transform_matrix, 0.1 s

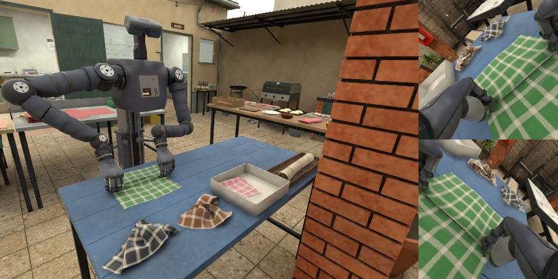R 320 -340 14, 0 0 -100, 100 -8 0, 0, tips 15 34 123, 21 46 124, 6 47 124, -12 47 121, -28 49 110. L 366 -129 15, -1 -1 -100, -94 35 0, 0, tips 13 -41 124, 22 -49 125, 2 -49 124, -13 -47 121, -28 -49 109. Base. Camera 1106 -739 529, -57 75 -32, 79 62 4
right matrix: 0.076 0.997 0.001 0.320 0.997 -0.076 0.003 -0.340 0.004 0.001 -1.000 0.014; gripper: 0.000; thumb: 0.015 0.034 0.123; index: 0.021 0.046 0.124; middle: 0.006 0.047 0.124; ring: -0.012 0.047 0.121; little: -0.028 0.049 0.110
left matrix: -0.354 -0.935 -0.006 0.366 -0.935 0.354 -0.009 -0.129 0.010 0.002 -1.000 0.015; gripper: 0.000; thumb: 0.013 -0.041 0.124; index: 0.022 -0.049 0.125; middle: 0.002 -0.049 0.124; ring: -0.013 -0.047 0.121; little: -0.028 -0.049 0.109
base: 0.000 0.000 0.000

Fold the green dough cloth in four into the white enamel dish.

right matrix: 0.078 0.997 0.000 0.320 0.997 -0.078 0.002 -0.341 0.002 0.000 -1.000 0.011; thumb: 0.020 0.069 0.105; index: 0.018 0.028 0.114; middle: 0.005 0.037 0.119
left matrix: -0.353 -0.935 -0.007 0.367 -0.935 0.353 -0.004 -0.128 0.007 0.005 -1.000 0.012; thumb: 0.021 -0.079 0.101; index: 0.018 -0.027 0.114; middle: 0.005 -0.039 0.119; ring: -0.013 -0.046 0.121; little: -0.028 -0.050 0.109
